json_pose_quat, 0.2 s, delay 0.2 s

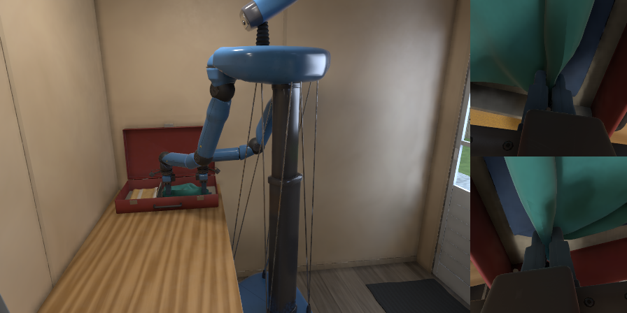R 419 90 81, 8 -7 -99, 78 -62 11, 8. L 551 255 81, 8 -7 -99, -78 62 -11, 8. Base. Camera -983 1154 785, 70 -66 -27, -69 -72 -2
{"right": {"position": [0.419, 0.090, 0.081], "rotation": [0.048, 0.900, 0.433, 0.023], "gripper": 0.008}, "left": {"position": [0.551, 0.255, 0.081], "rotation": [0.023, -0.435, 0.899, -0.048], "gripper": 0.008}, "base": [0.000, 0.000, 0.000]}

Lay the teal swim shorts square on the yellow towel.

{"right": {"position": [0.401, 0.104, 0.059], "rotation": [0.007, 0.901, 0.433, 0.003], "gripper": 0.005}, "left": {"position": [0.533, 0.270, 0.059], "rotation": [0.003, -0.436, 0.900, -0.007], "gripper": 0.005}}
